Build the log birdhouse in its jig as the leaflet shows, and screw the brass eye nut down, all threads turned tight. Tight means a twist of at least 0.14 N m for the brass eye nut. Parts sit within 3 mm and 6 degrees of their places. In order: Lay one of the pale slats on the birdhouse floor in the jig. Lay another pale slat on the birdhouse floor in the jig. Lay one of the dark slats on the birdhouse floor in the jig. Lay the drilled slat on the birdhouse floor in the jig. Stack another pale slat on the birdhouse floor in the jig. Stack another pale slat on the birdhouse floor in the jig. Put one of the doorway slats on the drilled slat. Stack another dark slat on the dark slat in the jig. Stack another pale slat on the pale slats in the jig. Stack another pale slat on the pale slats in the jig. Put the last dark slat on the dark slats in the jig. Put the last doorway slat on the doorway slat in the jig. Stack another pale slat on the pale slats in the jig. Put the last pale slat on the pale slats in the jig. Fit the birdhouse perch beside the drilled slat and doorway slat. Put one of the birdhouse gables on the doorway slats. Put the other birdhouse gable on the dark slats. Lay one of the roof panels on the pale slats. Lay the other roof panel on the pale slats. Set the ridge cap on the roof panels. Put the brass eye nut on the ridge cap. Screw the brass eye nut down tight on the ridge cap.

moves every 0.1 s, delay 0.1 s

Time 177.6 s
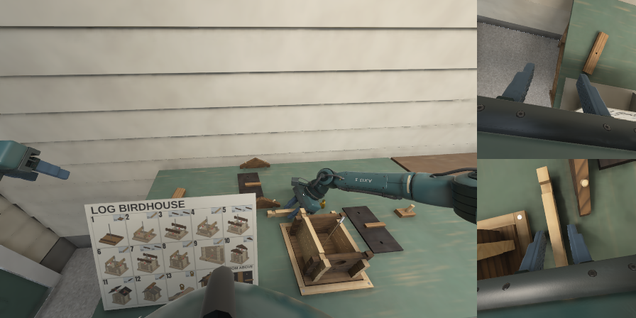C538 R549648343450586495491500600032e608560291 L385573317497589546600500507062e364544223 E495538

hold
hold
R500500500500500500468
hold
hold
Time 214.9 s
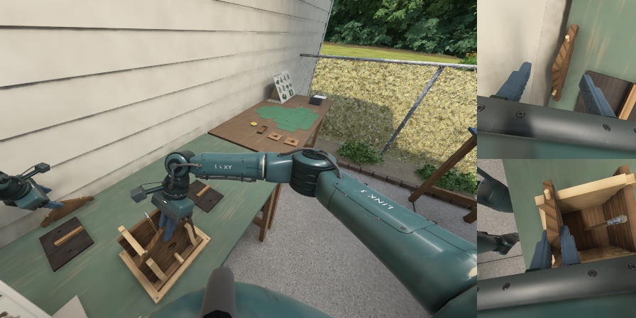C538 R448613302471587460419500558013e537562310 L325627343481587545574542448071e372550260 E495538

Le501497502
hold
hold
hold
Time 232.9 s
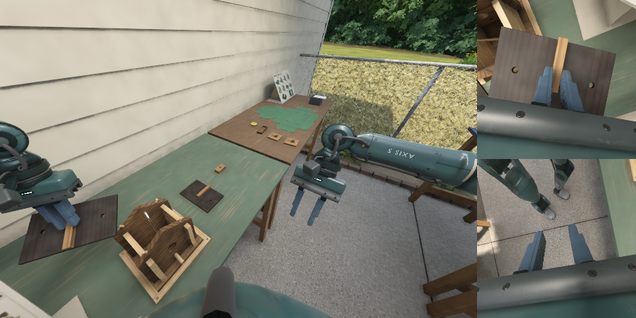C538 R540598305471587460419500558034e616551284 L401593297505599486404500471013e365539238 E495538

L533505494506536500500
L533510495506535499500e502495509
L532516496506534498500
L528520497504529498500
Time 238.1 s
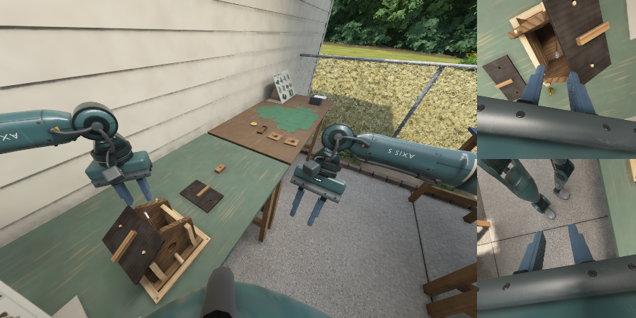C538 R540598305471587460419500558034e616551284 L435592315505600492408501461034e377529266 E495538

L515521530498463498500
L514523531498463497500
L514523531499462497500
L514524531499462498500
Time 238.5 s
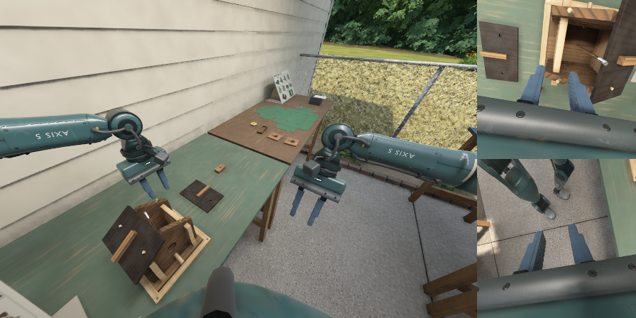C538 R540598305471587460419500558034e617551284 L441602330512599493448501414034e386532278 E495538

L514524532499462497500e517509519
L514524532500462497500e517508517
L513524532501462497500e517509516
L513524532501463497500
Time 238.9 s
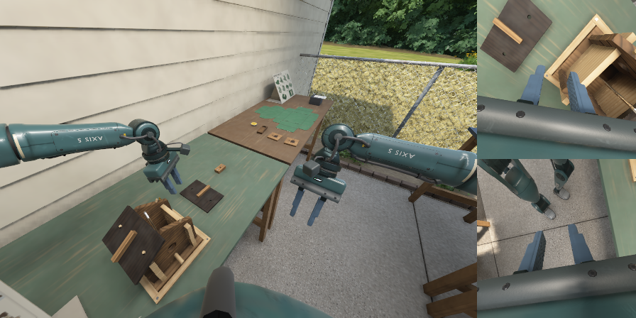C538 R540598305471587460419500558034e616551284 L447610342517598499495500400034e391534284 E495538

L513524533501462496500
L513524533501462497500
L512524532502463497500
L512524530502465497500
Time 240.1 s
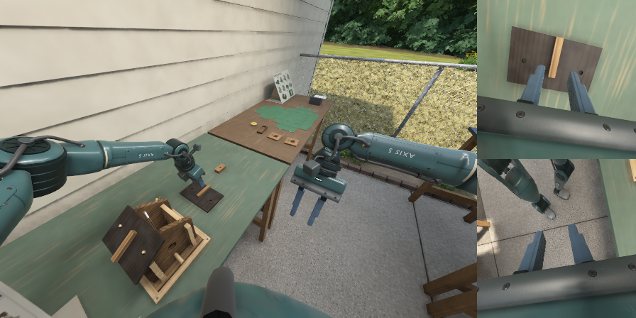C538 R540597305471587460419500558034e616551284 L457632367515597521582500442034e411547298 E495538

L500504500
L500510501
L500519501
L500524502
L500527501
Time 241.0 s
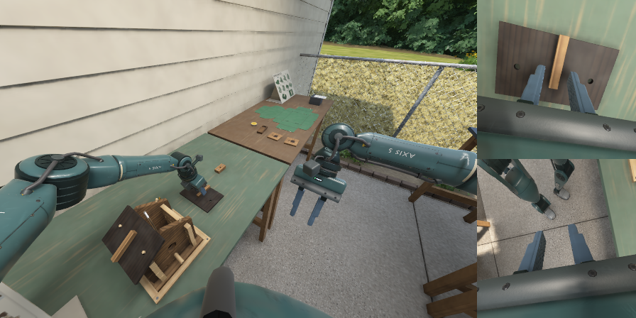C538 R540597305471587460419500558034e616551284 L457647367515597521582499442034e416558298 E495538

hold
hold
hold
L500500500500500501466
hold
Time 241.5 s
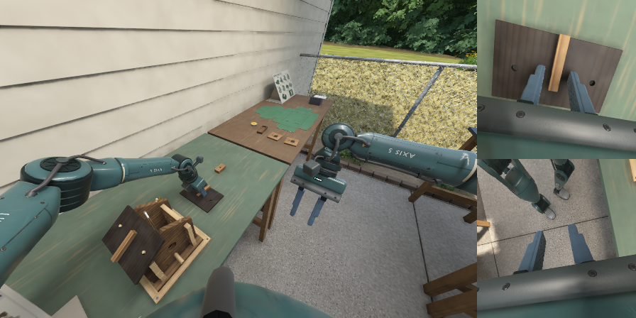C538 R540597305471587460419500558034e616551284 L457648367515597521582500442033e416558298 E495538

hold
hold
hold
hold
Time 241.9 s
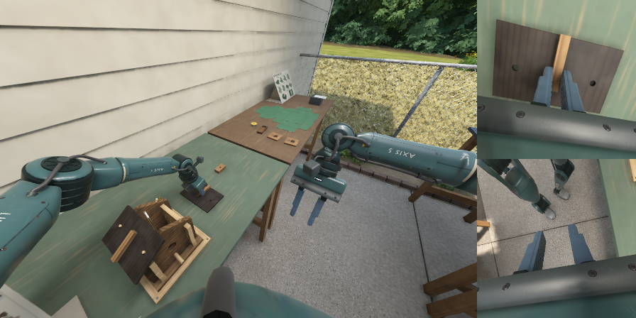C538 R540597305471587460419500558034e616551284 L457648367514597521582500442013e416558299 E495538

L500498500e500496500
L500494500500500499500e499493501
L500487497499500500500
L499478492498500501500
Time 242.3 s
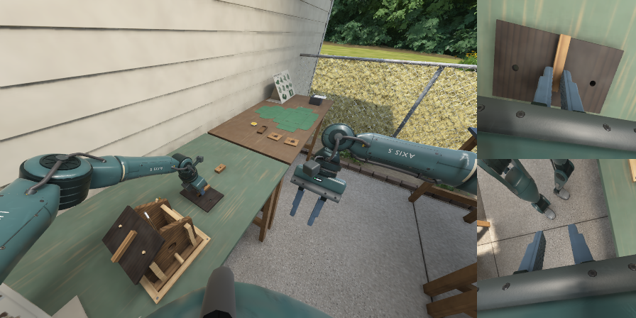C538 R540598305471587460419500558034e616551284 L457646367515597521582500442013e416555299 E495538

L497467486496500503500
L495458479493500504500
L494451471491500506500
L494448466490500507500
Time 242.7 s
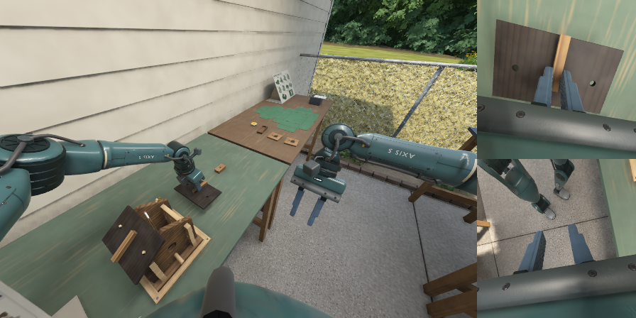C538 R540598305471587460419500558034e616551284 L455632360510598514582500442013e411546298 E495538

L493448462488500508500
L492450459487500508500
L491457456486500509500
L490468454486500510500e497473491
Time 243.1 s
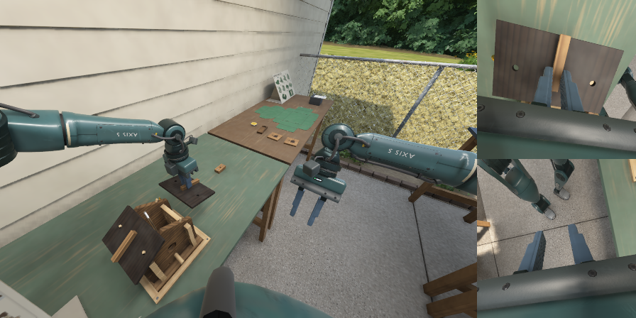C538 R540598305471587459419500558034e616551284 L452611344499600498582500443013e406530293 E495538

L490481456487500509500
L491492462488500507500
L493501472491500505500
L495504484495500503500
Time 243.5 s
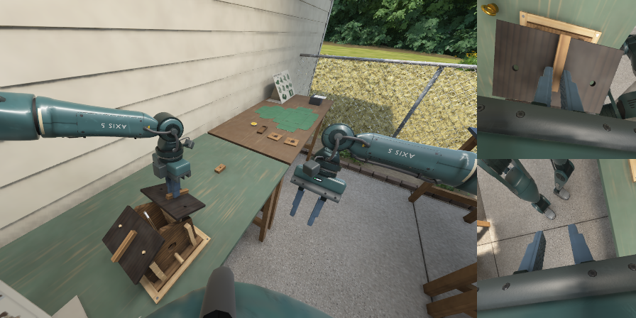C538 R540598305471587460419500558034e616551284 L448604327487597481582499443013e404522290 E495538

L498504493
hold
hold
hold
L499503499500500501500
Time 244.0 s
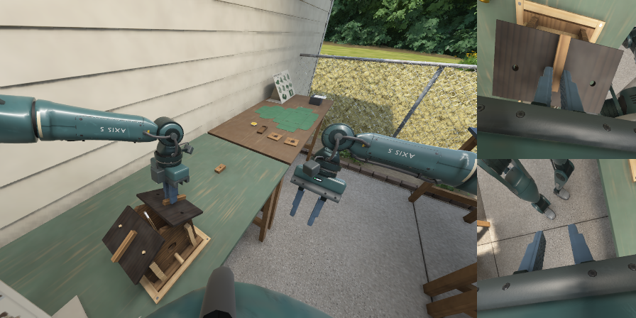C538 R540598305471587460419500558034e616551284 L447605324486597478582499443013e403523290 E495538

L497506498500500502500
L497507498
L499505499
L499503499
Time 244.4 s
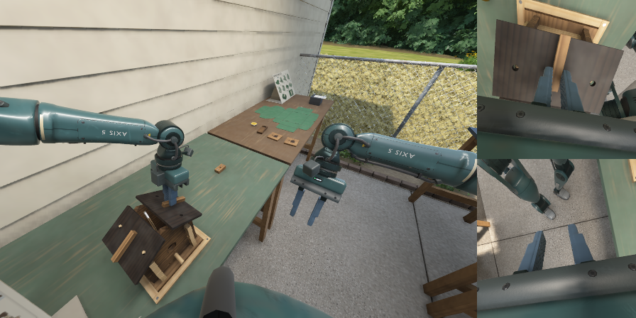C538 R540598305471587460419500558034e616551284 L446608324484596478582501443013e403523290 E495538

L499503498
hold
hold
hold
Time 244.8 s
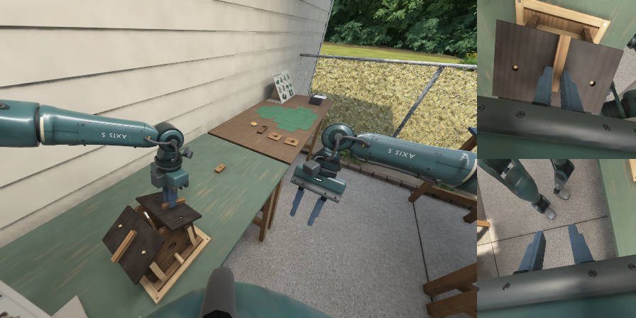C538 R540598305471587460419500558034e617551284 L446608323484596478582501443013e403524290 E495538

L499502499
L498505498
L498505498
L498502499
hold
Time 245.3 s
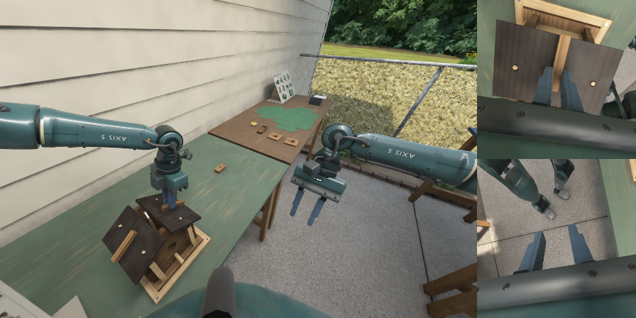C538 R540598305471587460419500558034e617551284 L445610322484596478582501443013e402524290 E495538

L500500500
hold
hold
L500500500500500500540
L500500500500500500540
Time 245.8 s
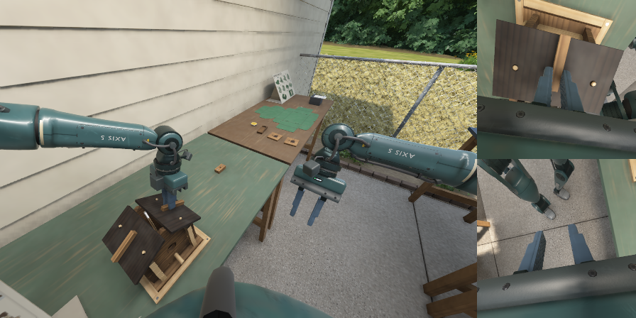C538 R540598305471587460419500558034e616551284 L445610322484596478582501443019e402525290 E495538

L500500500500500500540
L500500500500500500536
hold
hold
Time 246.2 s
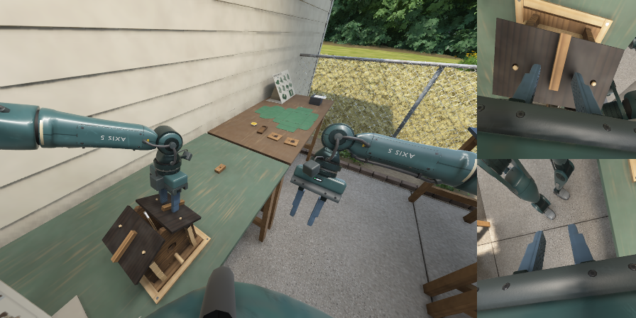C538 R540598305471587460419500558034e616551284 L445610322484596478582501443050e402525290 E495538

hold
hold
L500499500
L501497501
L503493503
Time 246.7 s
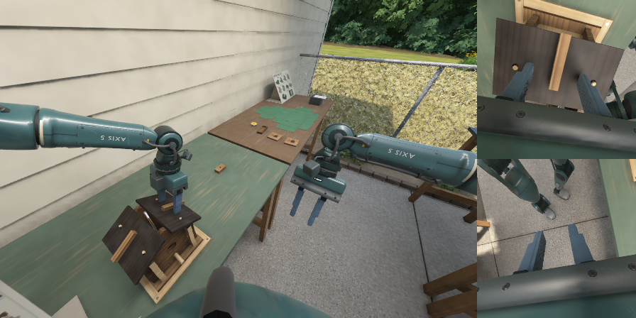C538 R540598305471587460419500558034e616551284 L445610322484596478582501443064e402525290 E495538

L504488505
L502485507500498500500
L498484507499494499500
L490483506498487497500
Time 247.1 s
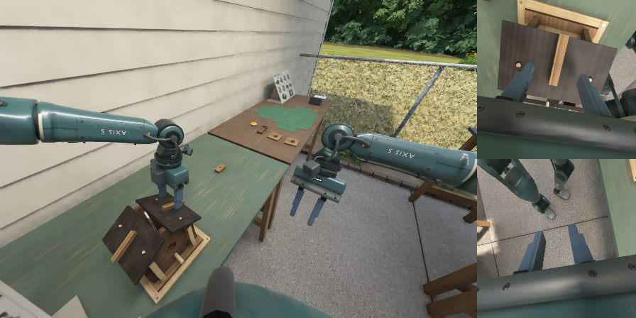C538 R540598305471587460419500558034e616551284 L446605325485596478583500444064e403522290 E495538

L480483505496478494500
L472485506495471492500e476500483
L467486508496466492500
L464487509496464493500
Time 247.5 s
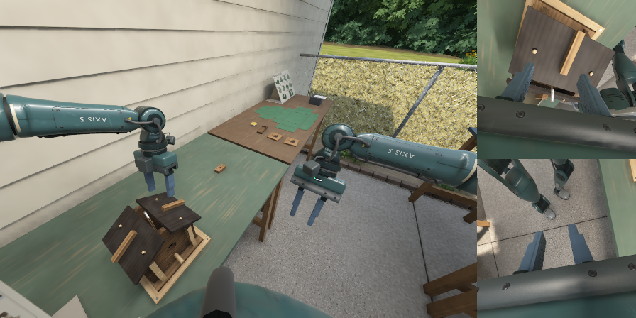C538 R540598305471587460419500558034e616551284 L439599327499596471595492470064e396523285 E495538

L463489509496463493500
L463494506497463494500
L461499500497463496500e471515472
L461506490497463497500e468516464
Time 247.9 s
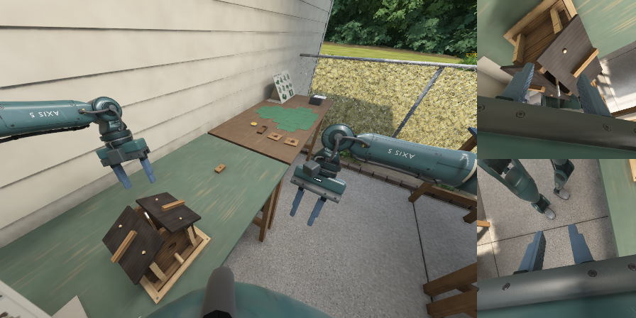C538 R540598305471587460419500558034e617551284 L423594330525593473595482524064e386525276 E495538

L462514479497463498500e466517454
L465520469497463499500e466520444
L467524462497463499500e469525437
L469526460497464498500e476526435
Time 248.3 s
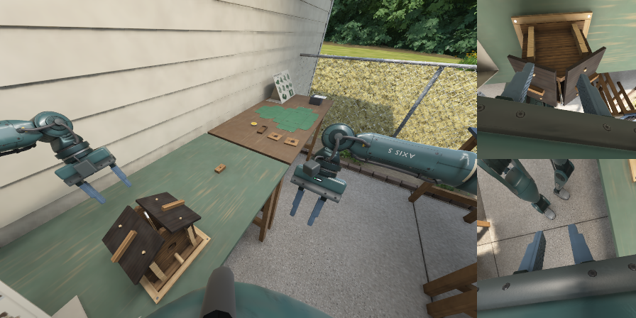C538 R540598305471587460419500558034e617551284 L406600321540591489563481576064e368536250 E495538

L468526461496463498500e484525436
L466525464494463499500
L464523467493463499500
L461521469493463498500
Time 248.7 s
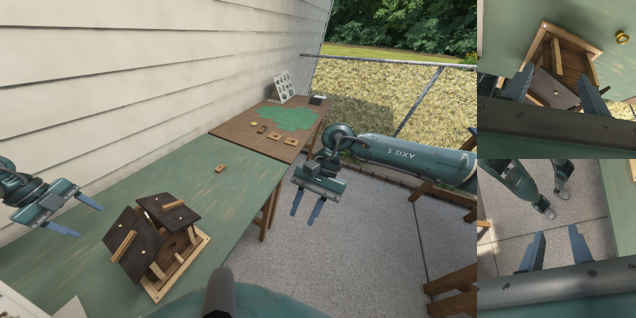C538 R540598305471587460419500558034e617551284 L394610306544590505521485597064e364544231 E495538

L457518471492463498500
L454517473491464499500
L451516474489464499500
L449515473488464499500
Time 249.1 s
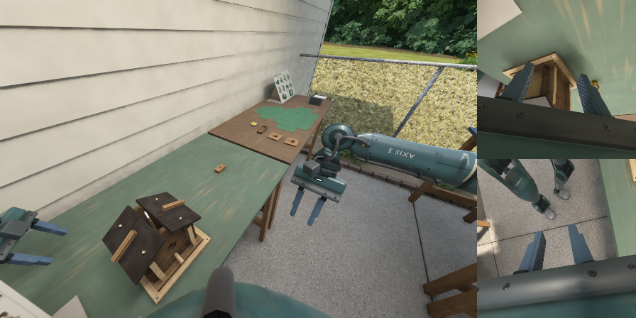C538 R540598305471587460419500558034e617551284 L373619293539590519461498592064e366551210 E495538

L448513472488464500500
L448512470488465501500e504505487
L448512467487465501500
L450511465487465501500
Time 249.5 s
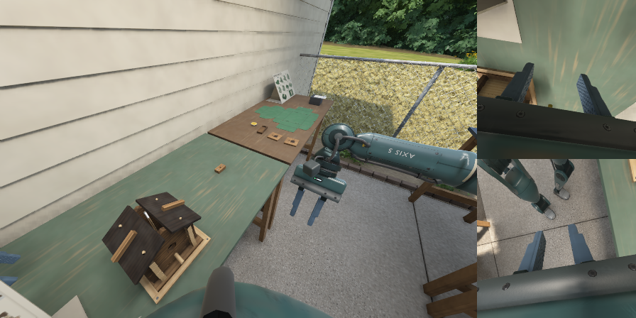C538 R540598305471587460419500558034e616551284 L351624280529594520420512559064e368553204 E495538

L451510462486465502500
L453509459486465503500e502499495
L456508457487465504500e502500494
L460508458489464505500e501500495
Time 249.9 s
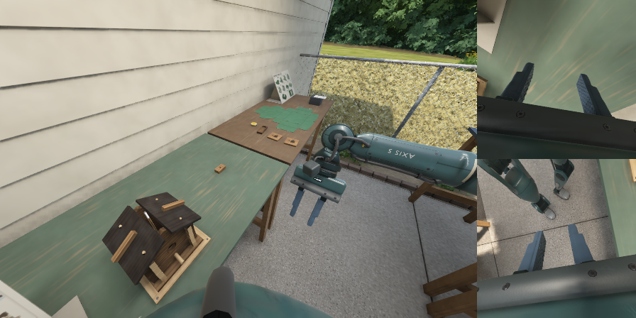C538 R540598305471587460419500558034e616552284 L331628264517598513402516508064e368552202 E495538

L463506461492464505500e501499495
L468505464495465504500e502499494
L472505466496467504500e503500493
L477506468496472504500e502502494
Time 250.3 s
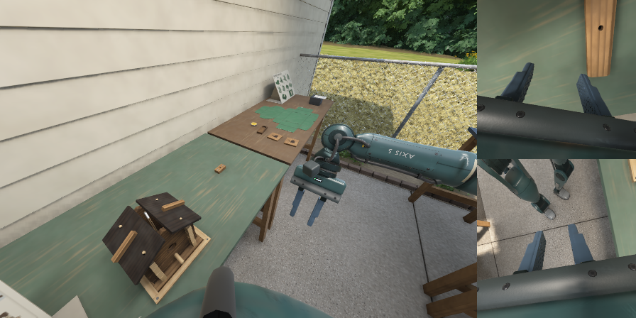C538 R540598305471587460419500558034e616551284 L317631249507599508408510462064e369552200 E495538

L483508469495479503500
L489508476494487502500
L495507486495493502500
L498505494
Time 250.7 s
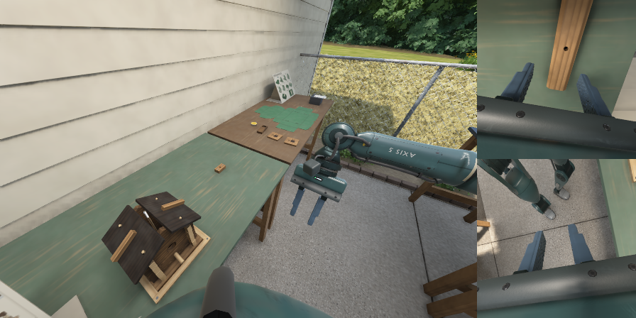C538 R540597305471587460419500558034e616551284 L309633236500600501426501433064e369551199 E495538

L500503498
hold
hold
hold
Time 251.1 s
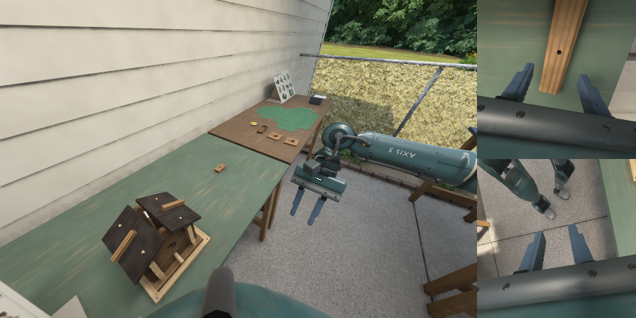C538 R540597305471587460419500558034e616551284 L309635235500600500426500432064e369551199 E495538

L499504500
L499510501
L498519502
L497524503
L498523503e493502521
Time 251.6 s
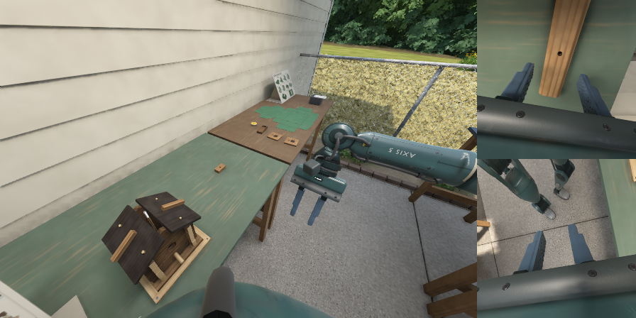C538 R540597305471587460419500558034e616551284 L308640235500600500426500432064e367552204 E495538

L499517502e493494522
L499514500e492486528
L499513500e494490529
L500512501e496498524
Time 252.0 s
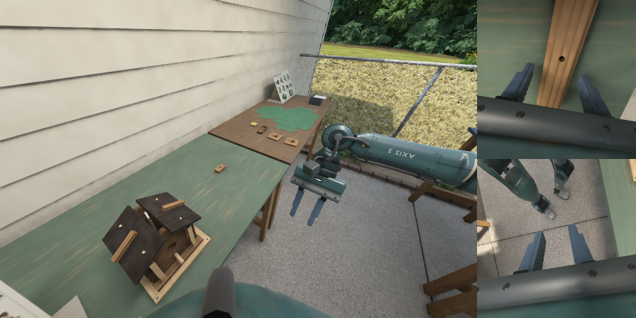C538 R540598305471587460419500558034e616551284 L308648236500600500426500432064e365550212 E495538

L500507501e498501513
L500503500e499501505
hold
hold
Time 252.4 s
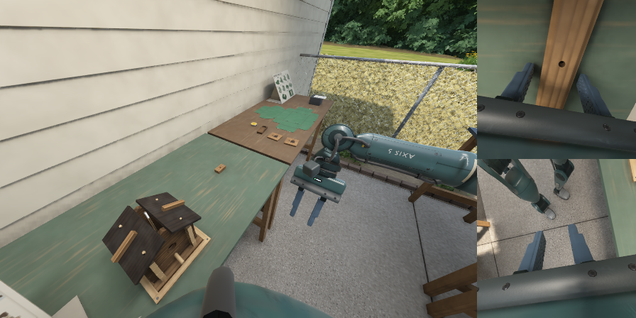C538 R540598305471587460419500558034e617551284 L308651236500600500426500432064e364549218 E495538

L500500500500500500460
L500500499500500500460
L500500499500500500460
L500500500500500500460
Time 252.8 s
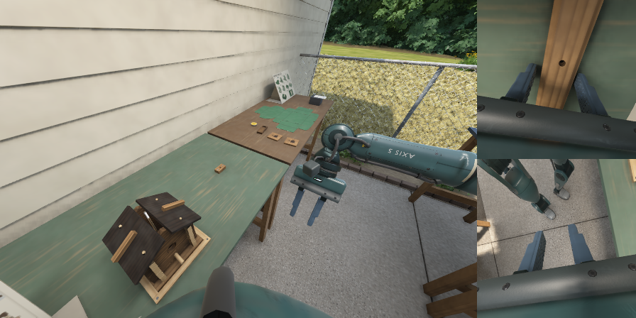C538 R540598305471587460419500558034e616551284 L308651236500600500426500432053e364549218 E495538

L500500500500500500490
L500500500500500500490
L500500500500500500490
L501498500
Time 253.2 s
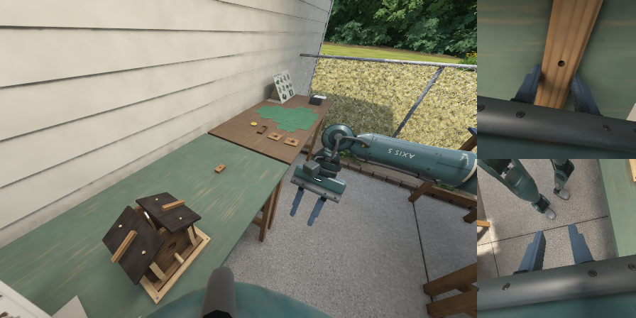C538 R540598305471587460419500558034e616551284 L308651236500600500426500432043e364549218 E495538

L501494500
L503487502500504500500
Re500500501 L507479505500510500500e504492476
L513474508500518500500e506487473
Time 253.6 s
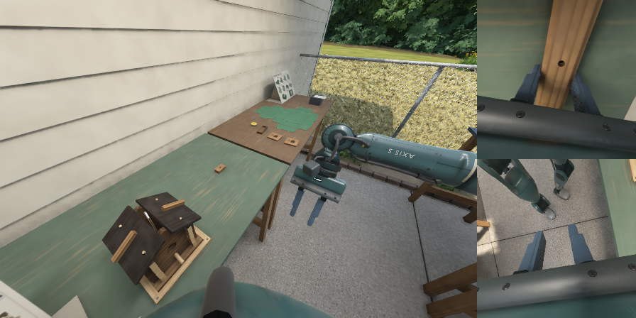C538 R540598305471587460419500558034e617551284 L309646237500600500422500438043e365548211 E495538

L518471511500526500500
L522470514500533500500
L524471516500536500500
L526473517500537500500
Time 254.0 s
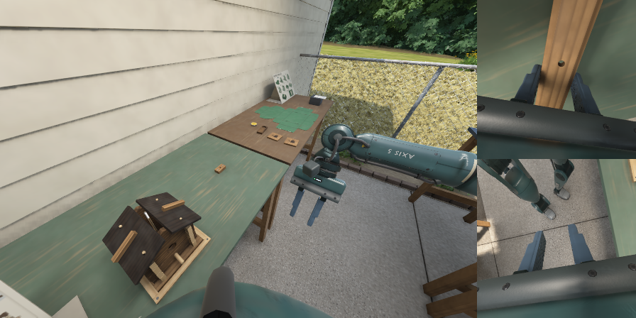C538 R540598305471587460419500558034e616552284 L317635241499600500404499471043e368543202 E495538

L527473517500538500500
L527473517500538500500e506495486
L527473517500538500500e506498487
L526473517500537500500e505497490
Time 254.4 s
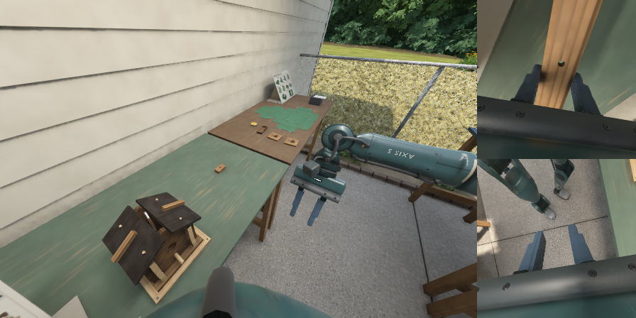C538 R540598305471587460419500558034e616551284 L328624249499600501404499527043e371539194 E495538

L527473516499537499500e504495493
L527474516499537499500e503496495
L527474517500538500500e502500496
L526473517500538500500
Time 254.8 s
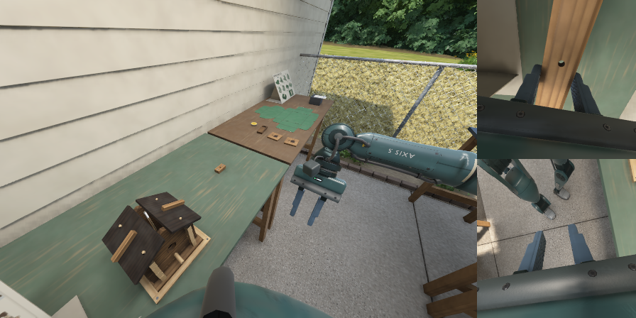C538 R540597305471587460419500558034e616551284 L340612256499600500432499573043e373537191 E495538

L527473517500537500500
L527474517499537500500
L527473517499538500500e497502506
L527473517500538499500e496506507
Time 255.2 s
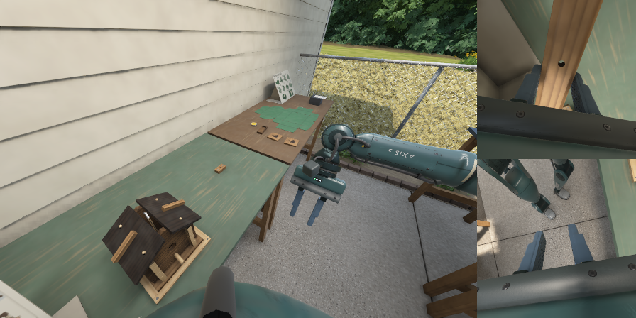C538 R540598305471587460419500558034e616552284 L352599264499600500488500599043e373537191 E495538

L527473517500538499500
L526473517500537500500
L526474516500537500500
L519481511500527500500
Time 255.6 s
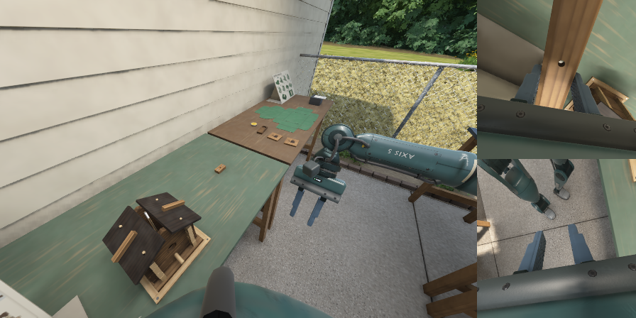C538 R540598305471587460419500558034e616552284 L362589270500600501536500593043e371539194 E495538

L508492505
L501499501500502499500
hold
L500500500
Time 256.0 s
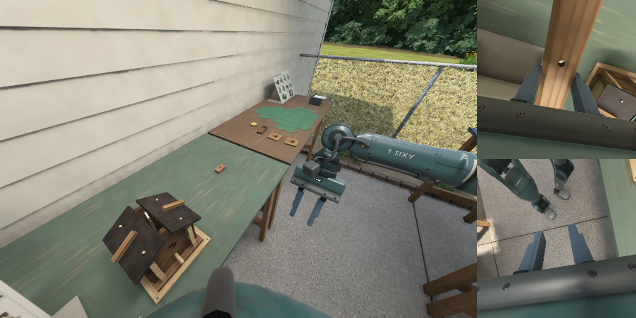C538 R540598305471587460419500558034e617552284 L366586272501600500552499586043e370539197 E495538

hold
L508492505500511501500
L519482512500526501500
L526478516500535500500e492507522
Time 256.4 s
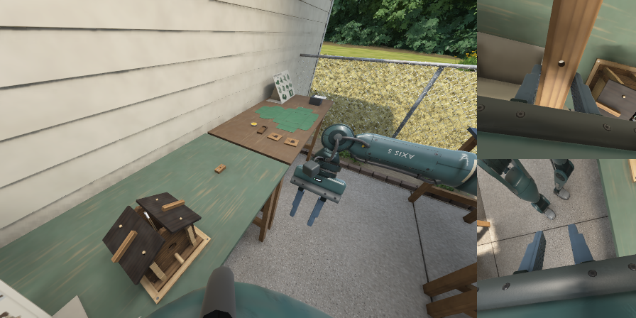C538 R540598305471587460419500558034e617552284 L370582274500600501566500575043e369539200 E495538

L527481517499537500500e491509526
L526487517499538500500
L526493517500538500500
L527498517500538499500
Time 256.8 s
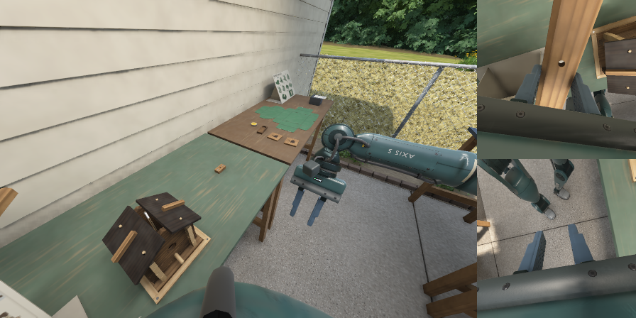C538 R540598305471587460419500558034e617552284 L379576281500600500594500535043e366542208 E495538

L527500517500538500500
L527501517500537500500
L527503517500537500500
L527505517500538500500
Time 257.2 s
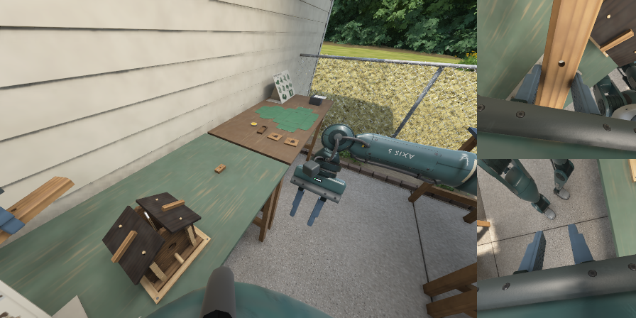C538 R540598305471587460419500558034e616552284 L391576288500600500598500481043e364543219 E495538

L526506517500538500500
L526508517500537500500
L526509517500537500500
L527509517500538500500
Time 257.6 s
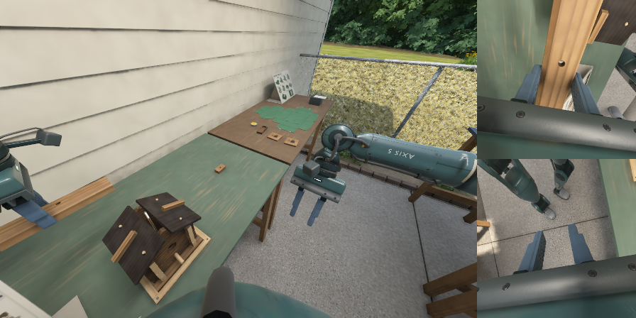C538 R540598305471587460419500558034e616552284 L403580296500600500568500427043e364546235 E495538

L527508517500538500500
L527509517500538499500
L526509517500537499500e507504528
L526509517500537500500
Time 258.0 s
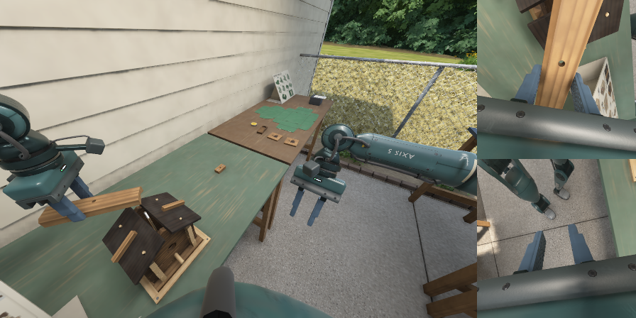C538 R540598305471587460419500558034e616552284 L415584303500600499519499402043e367548248 E495538

L527509517500538500500
L526514516500537500500
L525518516500536500500
L521521513500531500500
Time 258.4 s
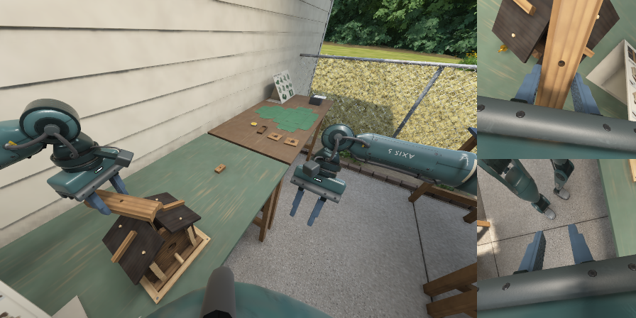C538 R540598305471587460419500558034e616552284 L426590310500600499465499406043e372552260 E495538

L517522510500524500500
L511518507500515500500
L505512503500507500500
L501506501
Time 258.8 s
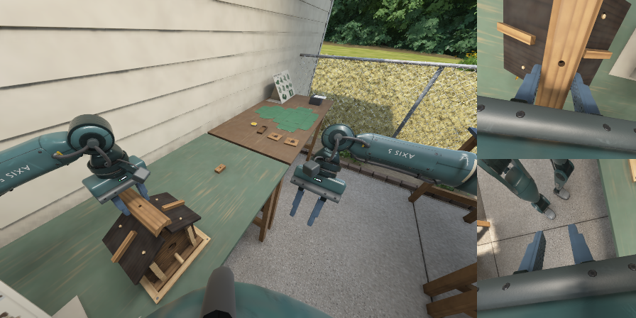C538 R540598305471587460419500558034e616552284 L431597313499600499443499418043e375555265 E495538

L500502500
L500500500500500500500
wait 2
L500502500
L501505500
